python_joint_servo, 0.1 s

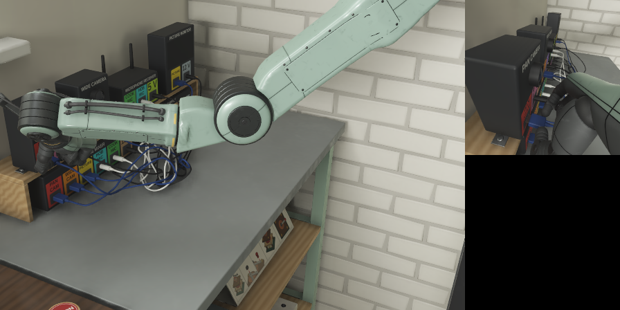R joints -32 44 52 -47 -97 131, 753 207 123, 49 -5 -87, -8 -100 1, 11, tips 20 35 129, 24 75 132, 8 54 76, -14 52 68. Torso joints 688. Base. Camera -48 1004 707, 39 -80 -46, -90 -45 2
arm.servo_j([-0.554, 0.761, 0.910, -0.820, -1.686, 2.286])
arm.gripper.move(0.011)
arm.move_thumb(0.020, 0.035, 0.129)
arm.move_index(0.024, 0.075, 0.132)
arm.move_middle(0.008, 0.054, 0.076)
arm.move_ring(-0.014, 0.052, 0.068)
torso.move(0.688)
base.move(0.000, 0.000, 0.000)

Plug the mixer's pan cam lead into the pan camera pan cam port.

arm.servo_j([-0.558, 0.708, 0.998, -0.810, -1.687, 2.248])
arm.gripper.move(0.018)
arm.move_thumb(0.021, 0.030, 0.129)
arm.move_index(0.023, 0.082, 0.131)
arm.move_middle(0.008, 0.052, 0.084)
arm.move_ring(-0.014, 0.051, 0.074)
